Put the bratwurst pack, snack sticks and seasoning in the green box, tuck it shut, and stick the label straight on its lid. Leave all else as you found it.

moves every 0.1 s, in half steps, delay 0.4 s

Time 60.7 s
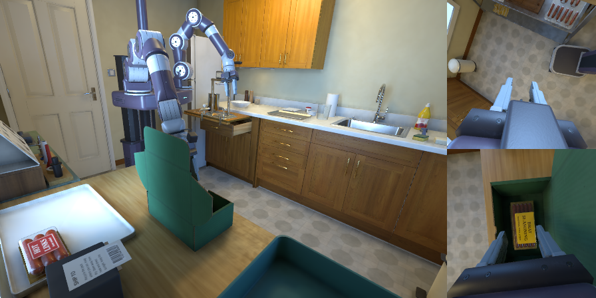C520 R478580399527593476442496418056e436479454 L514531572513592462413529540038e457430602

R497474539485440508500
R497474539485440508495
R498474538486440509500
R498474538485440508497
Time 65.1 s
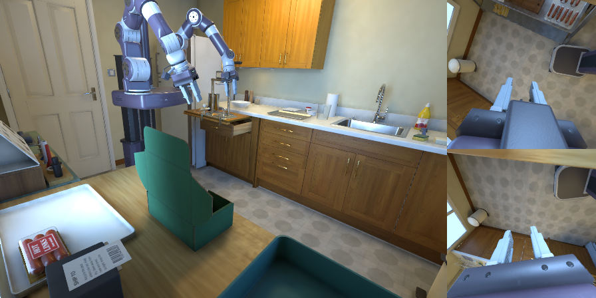C520 R473529481538592514415529543038e410434508 L514531572513592462413529540038e457429602

R497500501
hold
hold
B501502497
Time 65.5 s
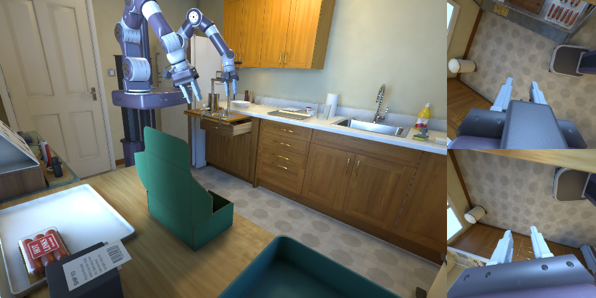C520 R473528482538592515413529540038e409433509 L514531572513592462413529540038e457429602

B504505492
B507509486
B510512480
B512516473
B515519467
B518523462
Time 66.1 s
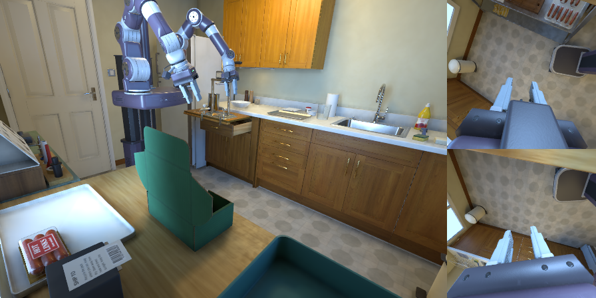C520 R472529482538591514413530540038e410433509 L514531571513592462413529541038e458429602

B521526457
B524529451
B526531446
B529534441
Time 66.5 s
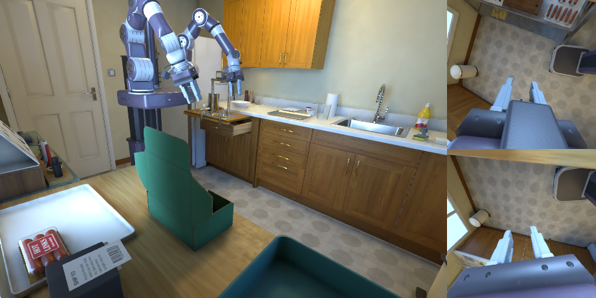C520 R473529481539591512417529547038e412433512 L521531566510592461417529547038e468429601

B531537436
B533540432
B535542428
B538543425
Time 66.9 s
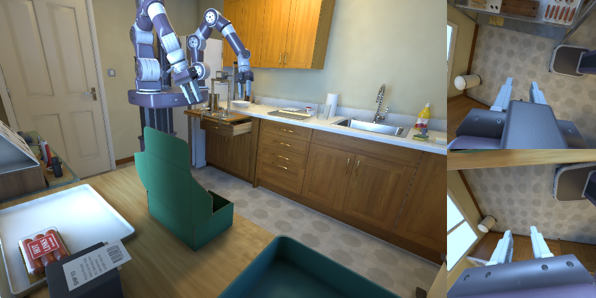C520 R474528479540591507423530556038e418433518 L532531558505592460423529556038e485429598

B540545421
B541547419
B542548416
B543549414
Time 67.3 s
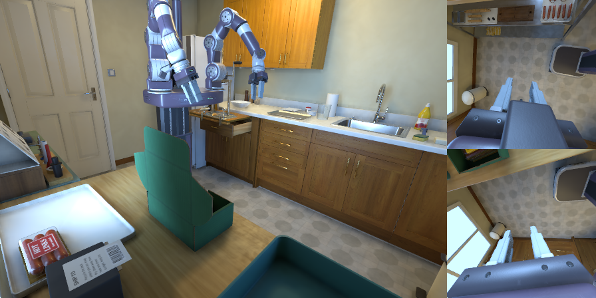C520 R475528475541591499434530569038e428433524 L547531543498592460435529570038e509429590

B544550412
B544551411
B545551411
B546551410
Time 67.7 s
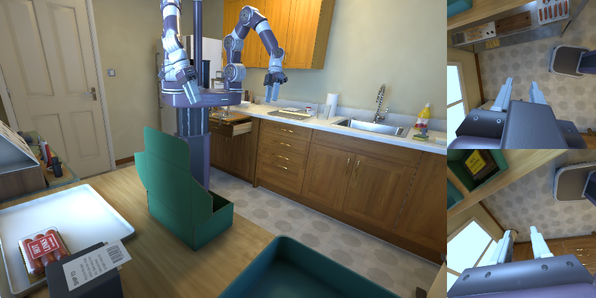C520 R475528471539591490452530583038e441433529 L561531520489592461452529583038e535429574

B546551410
B545551410
B544550411
B544550413
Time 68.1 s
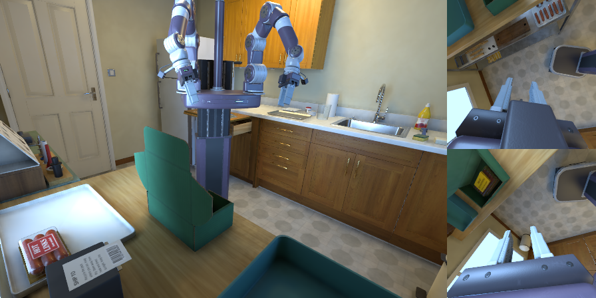C520 R474528466535591479477530593038e456433531 L570531489478592466478529593038e558429551

B543549414
B542548416
B540546419
B539545422
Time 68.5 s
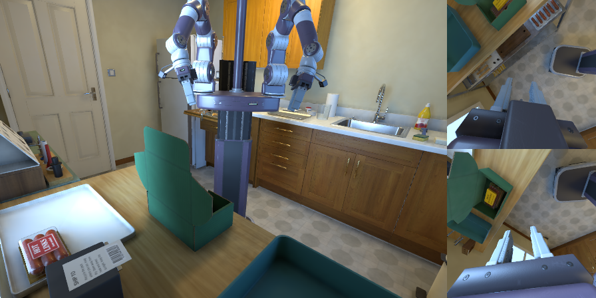C520 R472528461528591471502530596038e471433529 L570531458470592473502529596038e575429522

B537543425
B535541429
B533539433
B531536437
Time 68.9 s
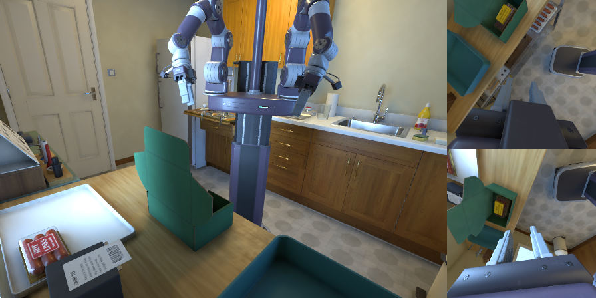C520 R469528457520591465525530592038e484433524 L564531431464592481525529592038e583429492

B528534442
B526531447
B523528452
B521525457
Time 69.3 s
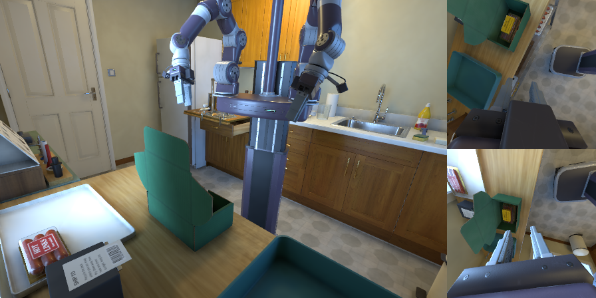C520 R465529455514591462542529586038e494433517 L554531412462592488542529586038e585429465

B518522463
B515519469
B512515474
B509512480
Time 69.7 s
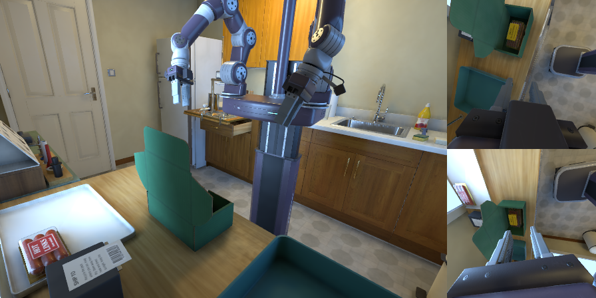C520 R462529453507592460555529578038e500433510 L543531396460592494555529578038e582429445

B506508487
B503505493
hold
hold
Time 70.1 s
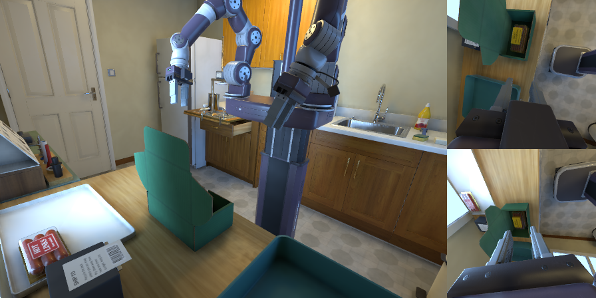C520 R460529453503592460563529572038e504433506 L533531387460592499564529571038e579429433

hold
hold
hold
hold
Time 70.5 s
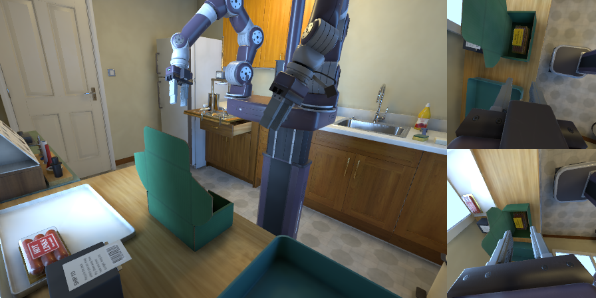C520 R460529453502592460565529570038e505433504 L531531385460592500566529570038e578429429

R491508482501500498500 L483508484503500499500
R478518461503498495500e450504462 L464518465507500499500e485506476
R463528438502496492500e459504470 L443528445510498498500e451532425
R454534424503498490500e419524435 L428534431513498498500e466518448
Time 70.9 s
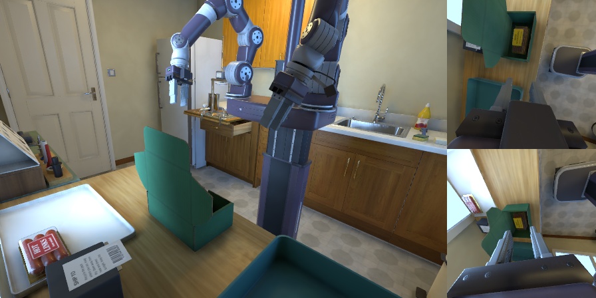C520 R459529453502591460565529570038e505433504 L531531385460592500566529570038e578429429

R451538418504498488500e446514456 L424538426514498496500e436552407
R452538416504496488500 L424538426515500497500
R452536419501496489500 L425540427514498498500
R454536419501498489500 L428540431512498499500
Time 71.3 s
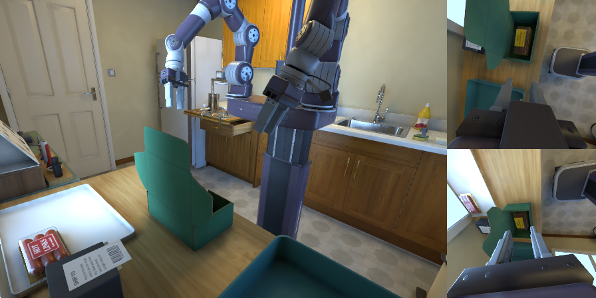C520 R456532446505592461565527571038e497435498 L525534380461592503565526571038e572433421

R453536421502498492500 L438550438506498501500
R455542422502498492500 L450562449504498502500
R459554436501498494500 L465560464
R465562450 L478546477
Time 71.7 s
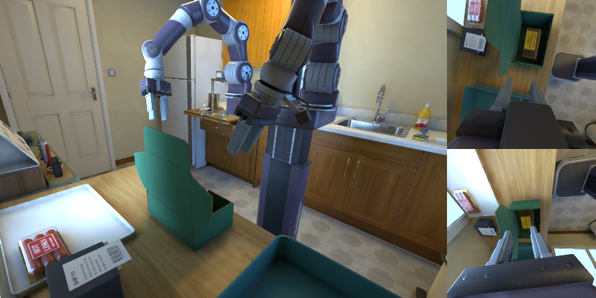C520 R446540428514592464565518573038e481445484 L509543364464592513566515574038e559445403

R476552469 L491522491
R484536483 L500506500
R492518494
R496508498 L504496502500500500500
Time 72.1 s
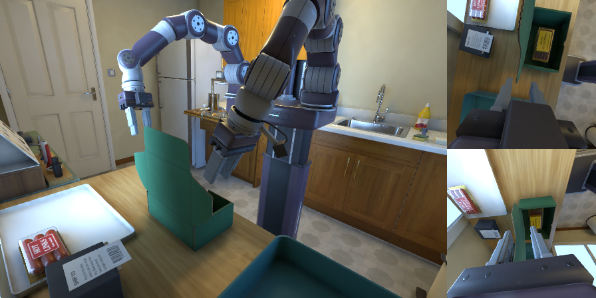C520 R437547414521592467565512575038e469461471 L499554354464592517565511575038e551462391

R498502499
hold
hold
hold
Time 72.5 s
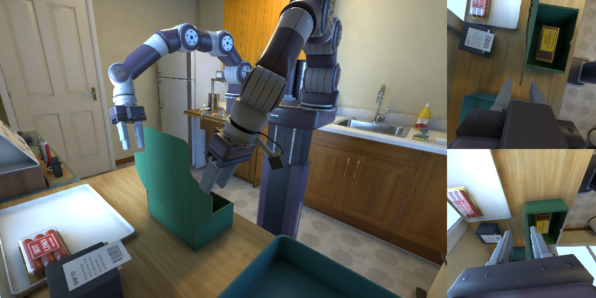C520 R433558408522592467565512575038e465471467 L497558352464592516565512575038e550465390

L501498503
hold
hold
R501498503
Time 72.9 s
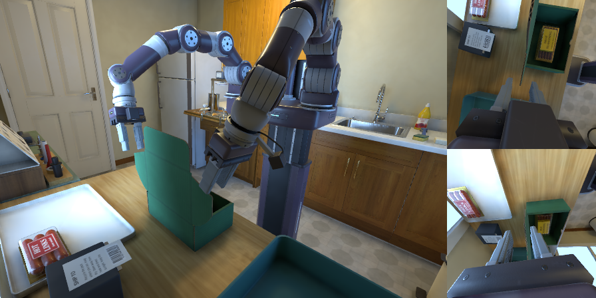C520 R432558407521592467565512575038e465471467 L497558351464592517565512575038e550465390

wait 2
R503498504
hold
R506506501502500496500 L498508504501500498500
R512522495505502494500 L494524508503502495500
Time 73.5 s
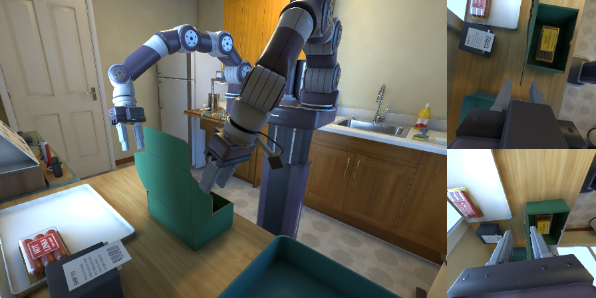C520 R432558407521592467565512575038e465471467 L497558351464592517565512575038e549465390

R518536491508504493500 L487538511506502492500
R521542491508504493500 L485544512507502490500
R521538491508502493500 L485544510507502490500
R520534492506502492500 L488536510506504492500
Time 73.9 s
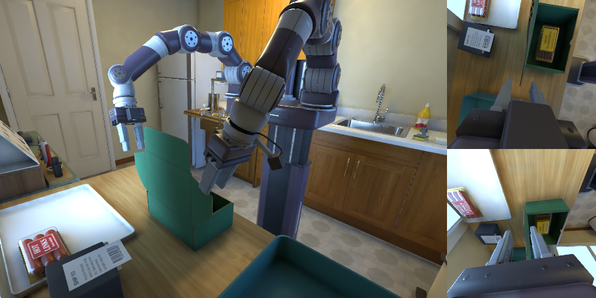C520 R433559407522592467565511575038e465472467 L496560352465592517565511575038e549466390

R514522496505502494500 L491524509503502495500
R507510499 L496512507502500496500
hold
hold
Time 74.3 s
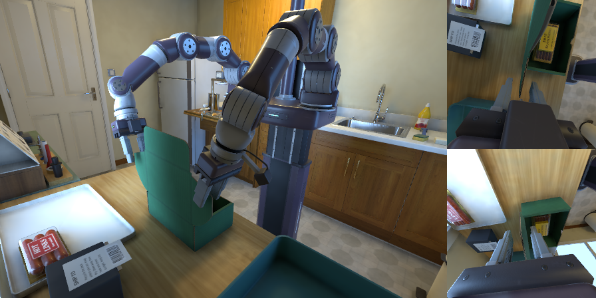C520 R436568405527592473567502574038e464478463 L493569354472593523567502574038e544474388

L502496501499500502500
R503498504500500500462 L502496501499500502462
hold
hold
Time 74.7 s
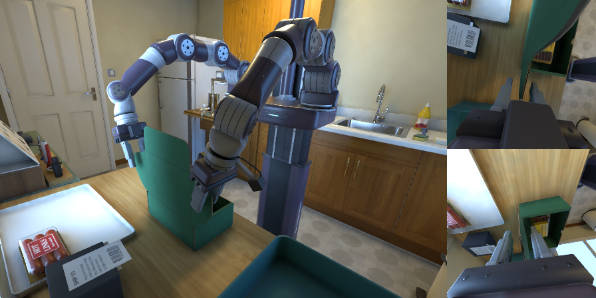C520 R438570404529592474568499574038e462479460 L492571355474593525568500574038e542479387

R502498501
hold
hold
hold
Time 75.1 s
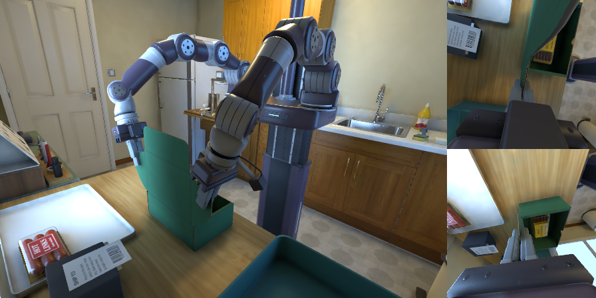C520 R438570405529592474568499574007e462479460 L492571354473593524568500574006e543478387

hold
L502498505
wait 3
R506498505500512500500 L503498508500490500500
R510498507500524500500 L505498512500476500500
R513498509500534500500 L508498515500466500500
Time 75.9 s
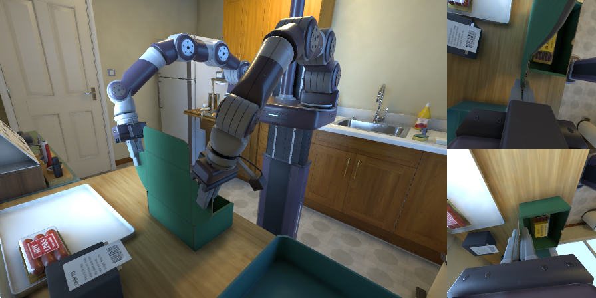C520 R438570404529592474568500574006e462479460 L492571355473593524568500574006e543478387

R515498510500536500500e509486505 L510498516500462500500e504466509
R516498508500538500500 L507498517501462498500
R517498507500538500500 L507498517501462498500
R518498505501540498500 L505498516501460498500
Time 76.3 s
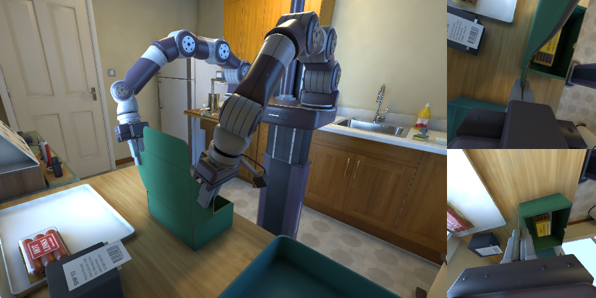C520 R438570405525592471575500566006e463477461 L493571355471593521559500581006e543476388

R520498506503538499500 L504498518500460500500
R520498506502538501500 L504498518500462500500
R520498504502538501500 L503498520501462498500
R519498503503538499500 L501498519501462498500
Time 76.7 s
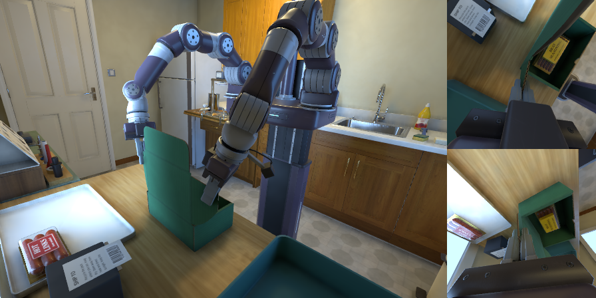C520 R440570407516592465590500543006e467471464 L494571358466593513535500594006e545469391

R519498503501538498500 L500498521501462498500
R518498500500538500500 L499498520500464500500
R518498500502538501500 L499498520500464500500
R519498499502538501500 L497498519501462498500
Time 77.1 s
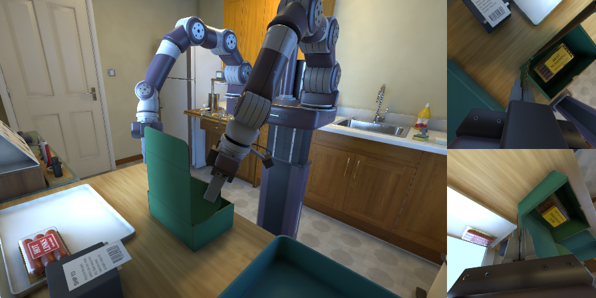C520 R443570408507592462598500519006e471466464 L495571360464593504511500599006e545464395

R519498499500536500500 L495500518500462500500
R518498496500536500500 L495500518500464500500
R518498496500536500500 L495500518500464500500
R517498493500538500500 L493500517500464500500
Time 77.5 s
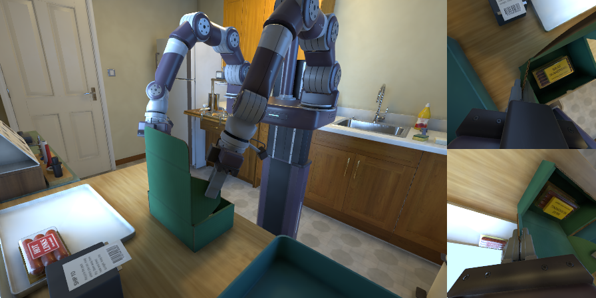C520 R446570408496592461600500491006e475462463 L495571363464593494483500599006e544461399

R517498493500536500500 L493500517500464500500
R517498493497536501500 L492500516499464502500
R517500493497534501500 L492500516498466504500
R517500498495532504500 L498502517495468504500
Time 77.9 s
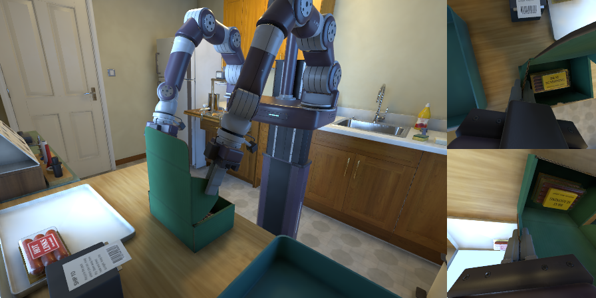C520 R449570407485592464592500460006e479460460 L494571367468593483453500588006e541458403

R518502500495530506500 L500504518494470508500
R519508508487526511500 L508508520487474511500e481506519
R522512514479518518500 L512514524481482519500
R524518519473510522500 L514520525475490525500
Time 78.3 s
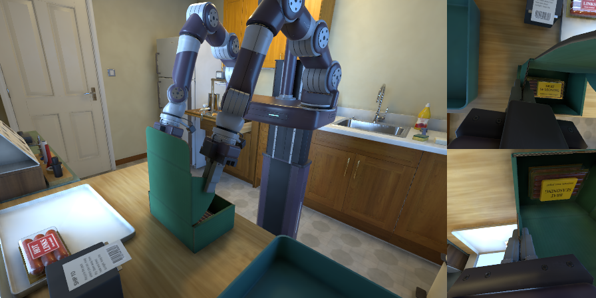C520 R452570406475591468578499437006e482457455 L492571369472592474431500573006e535456405

R524522519472504524500 L515522524474496527500
R522524518472500524500 L516522522473500526500
R520526517474498525500 L517524520472504524500
R518528516475496525500 L516524517470506523500
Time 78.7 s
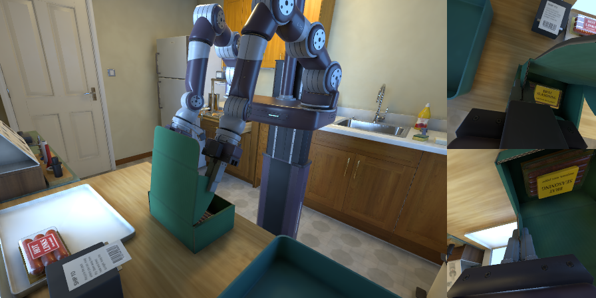C520 R455572407460584463567499426006e488458452 L494573373467585459420499560006e532457409

R516530517474494527500 L514526516468506522500
R513528514479494523500 L510522515472506519500
R510522512484494517500 L508516511477506513500
R507516508492496511500 L505510507486504506500
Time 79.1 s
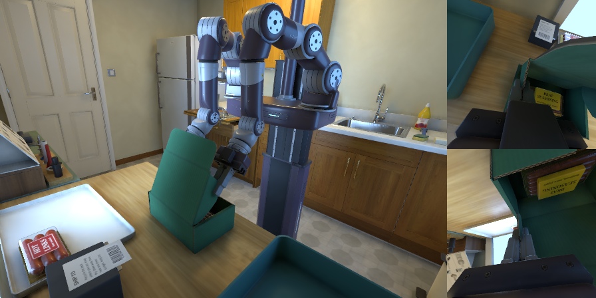C520 R458576410447568449566496425006e491468447 L496577376454570445420495560006e526467410

R506510505 L502504505493504501500
R505506503502498501500 Le511502508
L500498504499502497500
L500498504
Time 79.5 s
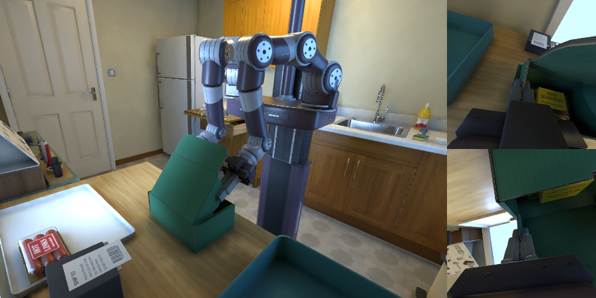C520 R460581413439547437570495429006e493484443 L499582378443550435423495564006e522484411

hold
L498498504499502497527
hold
hold
